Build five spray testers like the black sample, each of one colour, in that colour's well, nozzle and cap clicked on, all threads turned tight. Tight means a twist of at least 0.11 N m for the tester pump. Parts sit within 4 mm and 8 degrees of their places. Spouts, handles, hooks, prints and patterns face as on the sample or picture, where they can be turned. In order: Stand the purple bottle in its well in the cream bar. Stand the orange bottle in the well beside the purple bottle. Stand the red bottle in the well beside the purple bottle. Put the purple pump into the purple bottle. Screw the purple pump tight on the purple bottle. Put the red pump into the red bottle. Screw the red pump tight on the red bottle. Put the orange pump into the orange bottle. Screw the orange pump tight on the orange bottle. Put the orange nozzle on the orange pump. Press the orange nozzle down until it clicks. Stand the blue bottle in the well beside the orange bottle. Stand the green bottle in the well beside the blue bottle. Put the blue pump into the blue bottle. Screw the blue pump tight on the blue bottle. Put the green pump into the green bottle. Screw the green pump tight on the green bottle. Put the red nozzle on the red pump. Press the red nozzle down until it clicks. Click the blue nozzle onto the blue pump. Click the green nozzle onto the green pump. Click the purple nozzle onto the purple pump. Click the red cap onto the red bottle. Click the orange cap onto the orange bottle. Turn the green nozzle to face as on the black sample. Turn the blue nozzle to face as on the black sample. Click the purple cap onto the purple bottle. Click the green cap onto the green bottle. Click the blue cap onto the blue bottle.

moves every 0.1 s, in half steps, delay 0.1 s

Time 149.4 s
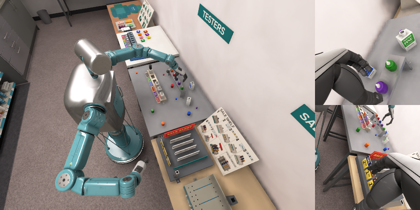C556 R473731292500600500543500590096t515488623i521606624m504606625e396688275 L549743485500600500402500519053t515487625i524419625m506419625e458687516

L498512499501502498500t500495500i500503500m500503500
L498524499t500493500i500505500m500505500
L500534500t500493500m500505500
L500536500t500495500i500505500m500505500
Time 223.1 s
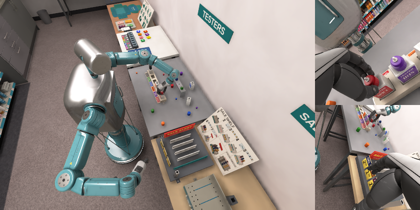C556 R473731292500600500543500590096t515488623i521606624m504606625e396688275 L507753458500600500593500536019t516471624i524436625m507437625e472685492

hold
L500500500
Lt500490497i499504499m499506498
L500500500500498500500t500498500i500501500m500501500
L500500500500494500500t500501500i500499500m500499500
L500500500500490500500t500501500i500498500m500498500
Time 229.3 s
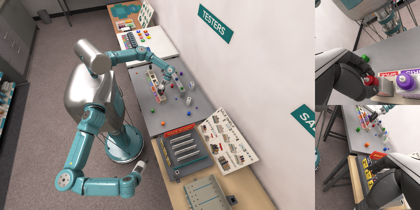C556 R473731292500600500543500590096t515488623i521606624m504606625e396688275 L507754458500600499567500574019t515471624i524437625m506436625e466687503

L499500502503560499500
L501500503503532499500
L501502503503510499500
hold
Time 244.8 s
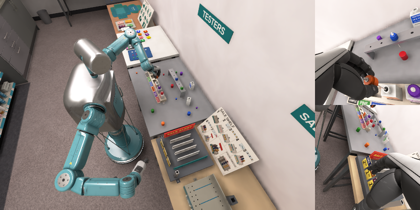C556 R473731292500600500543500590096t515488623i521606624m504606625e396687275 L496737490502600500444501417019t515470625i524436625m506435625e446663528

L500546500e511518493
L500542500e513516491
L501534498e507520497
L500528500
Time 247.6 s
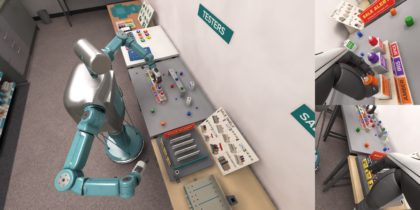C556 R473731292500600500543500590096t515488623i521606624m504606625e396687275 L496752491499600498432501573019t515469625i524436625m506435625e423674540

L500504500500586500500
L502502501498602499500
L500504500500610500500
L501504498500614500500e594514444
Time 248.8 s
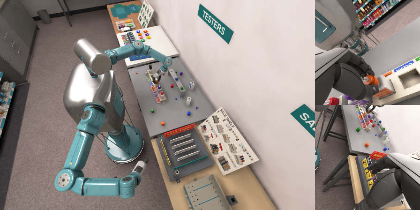C556 R473731292500600500543500590096t515488623i521606624m504606625e396687275 L496752491498600501585502553019t516470625i524436625m506436625e458681517

Lt501486496i499508498m500506498
L501502503502496501500t500495499i500503499m500502499
L501502503502494501500t500501500i500499500m500499500
L499502502503492499500t500501500m500499500
L499502502503486499500t500502500i499498500m500498500
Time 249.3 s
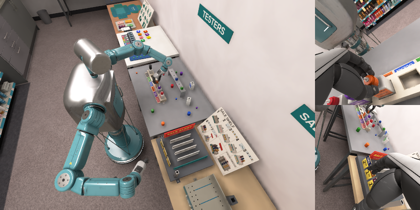C556 R473731292500600500543500590096t515488623i521606624m504606625e396687275 L496752491497600501584502555022t515471625i524435626m506434625e458681517

L501502503501464498500t501502500i500497500m500498500
L502502501501438498500t501506500i500494500m500494500
L499500502501412498500t500507500i500493500m500493500e445492553
L499500502501392498500i500496500m500496500
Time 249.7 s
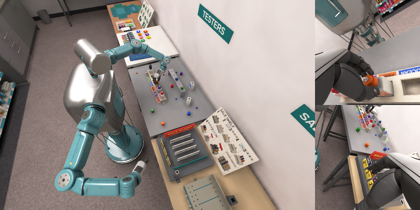C556 R473731292500600500543500590096t515488623i521606624m504606625e396687275 L496753491498600501561501579030t516475625i524431626m506430625e453681521

L499498502501384498500t500502499m500499500
L499498502499384497500e406484559
L500498500499392497500
L500500500499402497500
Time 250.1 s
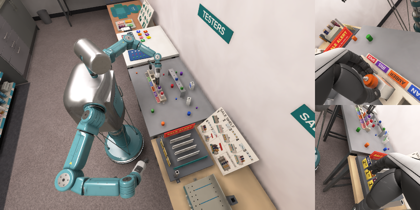C556 R473731292500600500543500590096t515488623i521606624m504606625e396687275 L496753491498600500482499598036t515478624i524428626m506428625e436679534

L500498500501414498500e446476523
L498498499499428497500
L499498497499438497500
L499500497500442500500
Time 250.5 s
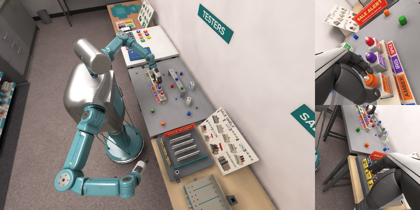C556 R473731292500600500543500590096t515488623i521606624m504606625e396687275 L496753491500600500430500572036t515478624i524428626m506428625e424674539

L501500498500442500500e480512506
L500500500500436500500
L499500502500430500500
L502498501501418498500e508528495
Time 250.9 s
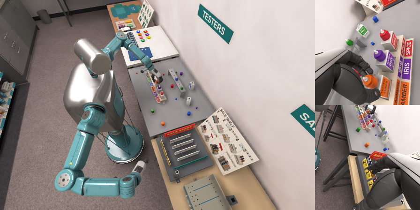C556 R473731292500600500543500590096t515488623i521606624m504606625e396687275 L496753491499600500406499535036t515478624i524428626m506428625e421676540

L504500500501400498500
L504500500501386498500
L504498500501380498500
L502498501501390498500
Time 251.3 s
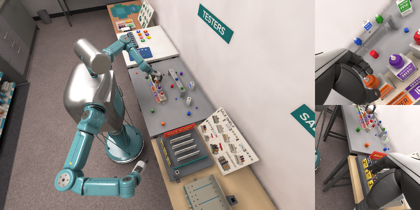C556 R473731292500600500543500590096t515488623i521606624m504606625e396687275 L496753491500600500408500462036t515478624i524428626m506428625e427682538

L500500500503410499500e575520455
L498500499502440501500
L500500500502472501500
L500500500502492501500
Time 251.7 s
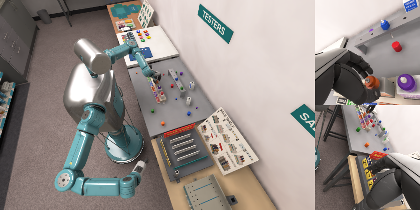C556 R473731292500600500543500590096t515488623i521606624m504606625e396687275 L496752491500600500443501418036t515478624i524428626m506428625e441687529

hold
hold
L500502500500502500500t500496500i500506500m500505500
L500502500500506500500
L499500502500506500500t500496500i500506500m500505500
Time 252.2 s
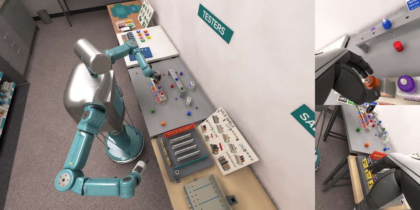C556 R473731292500600500543500590096t515488623i521606624m504606625e396687275 L496752491500600501443501418034t516478624i524429626m506429625e442688529

L500500500500506500500t500497500i500506499m500505500
L500500500500508500500t499497500i500506499m500505500
L500500500500512500500i500505500m500505500
L500500500500530500500t500502500i500499500m500505500
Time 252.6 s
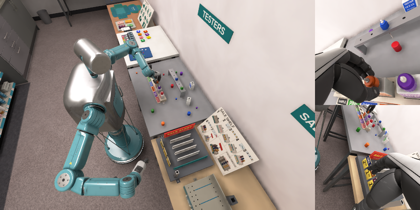C556 R473731292500600500543500590096t515488623i521606624m504606625e396687275 L496752491500600501439501421023t515474624i524436625m506435625e441687529

L500500500499554502500t500498500i499501500m500501500
L500502500499582502500t501490498i499504498m500503498e438472539
L498502499499602502500t501484496i499507498m500505497
L497502501499608502500t501482495i499508498m499507497
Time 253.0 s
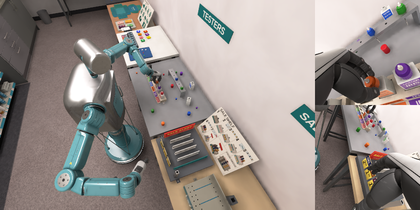C556 R473731292500600500543500590096t515488623i521606624m504606625e396687275 L496752491500600501414500449022t516474624i524437625m507437625e433684535

L497502501499608502500i499508498e440470524
L500500500497594501500i498509498
L500500500497578501500t500485496i498510497
L500500500500568500500
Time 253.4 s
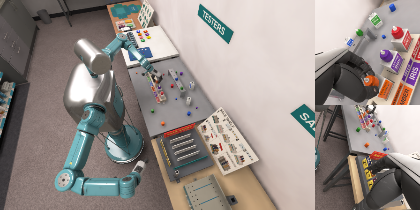C556 R473731292500600500543500590096t515488623i521606624m504606625e396688275 L496753491499600501402499522020t516472624i524437625m506438625e421678540

L501502503500564500500
L501502503500564500500
L501500503500566500500
L500502500500568500500
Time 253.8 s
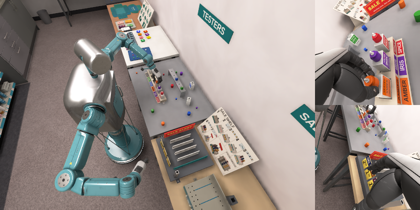C556 R473731292500600500543500590096t515488623i521606624m504606625e396688275 L496753491500600501424499565020t516472624i524437625m506438625e422676540

L500502500501578503500e546506484
L498502499501596503500
L500502500499608502500
L501502498499614502500
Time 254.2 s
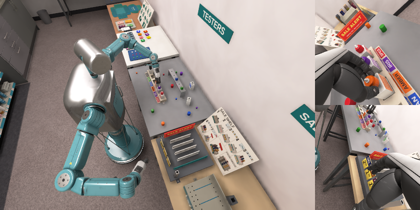C556 R473731292500600500543500590096t515488623i521606624m504606625e396688275 L496753491500600502472498596020t516472624i524437625m506438625e431678537

L500502500500614500500e590510443
L500502500502614501500
L500500500502606501500
L500502500502586501500
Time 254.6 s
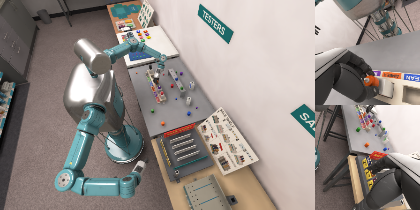C556 R473731292500600500543500590096t515488623i521606624m504606625e396687275 L496753491500600500552500586020t516472624i524437625m506438625e448681526

L500500500502560501500e536496466
L500500500502530501500
L502500501501510498500
hold
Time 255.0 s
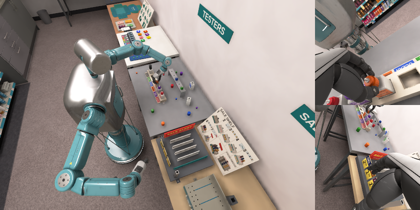C556 R473731292500600500543500590096t515488623i521606624m504606625e396688275 L496753491499600501585500553020t516472624i524437625m506438625e457681518

Lt499484496
hold
L500500500500498500500t500490498i499505499m500504499
L500500500500496500500t501498500i500501500m500501500
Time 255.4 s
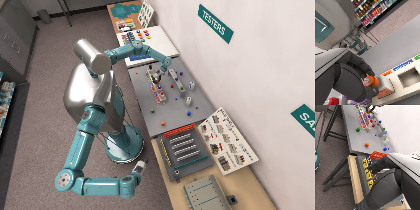C556 R473731292500600500543500590096t515488623i521606624m504606625e396688275 L496753491500600501585499553020t515472624i524437625m506438625e457681518

L500500500500494500500t501501500i500499500m500499500
L500502500500492500500t501501500i500499500m500499500
L500502500500482500500t500502499i500498499m500498499
L500500500500460500500t500502500i500497500m500498500
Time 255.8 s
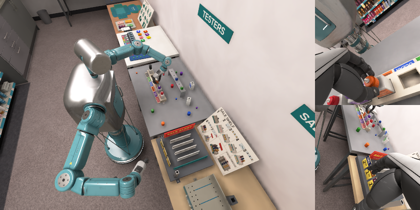C556 R473731292500600500543500590096t515488623i521606624m504606625e396688275 L496753491500600501583500556023t515474625i524436626m506436625e456681519

L500500500500434500500t500506500i500492500m500492500
L499500502500408500500t500504500i500493500e442494551
L499500502500390500500t500502500m501495500
L500498500498384499500i500499500
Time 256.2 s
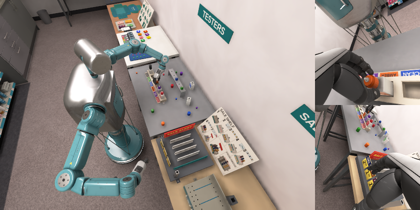C556 R473731292500600500543500590096t515488623i521606624m504606625e396687275 L496753491499600501549499587034t515479624i524429625m506430625e448681526

L500500500498386499500e409484554
L500498500499394497500
L500498500501402498500e437474529
L498498499498416499500
